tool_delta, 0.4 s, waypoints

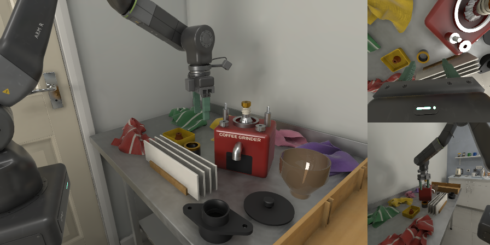R 42 233 705, 0 100 -1, 29 0 -96, 70. Base. Camera 396, -2 35 94, 100 7 0

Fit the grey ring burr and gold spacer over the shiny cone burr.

R473475559499500421500 B500500500
